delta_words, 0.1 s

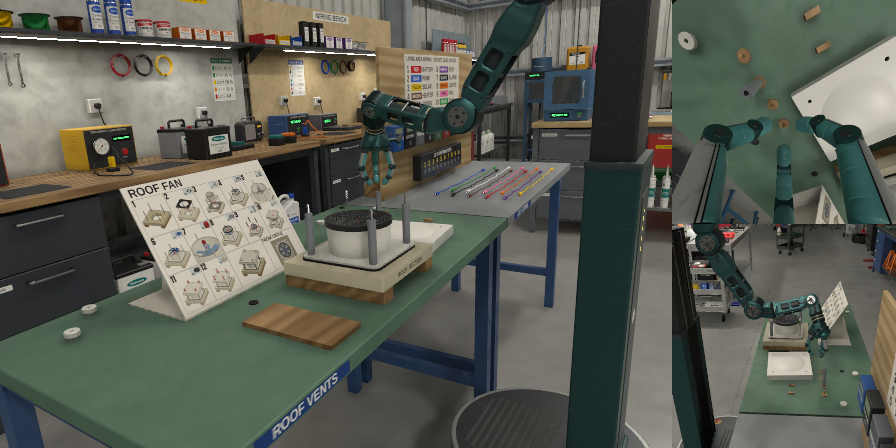R 112 277 1557, 0 100 -1, -1 -1 -100, 34, tips 0 -25 153, 22 13 153, -22 13 152. Base. Camera 1233, -2 26 97, 100 6 0

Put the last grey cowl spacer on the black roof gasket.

R right 4 down 7 away 44 cw 5 open 1t500500500i500500500m500500500 B500500500
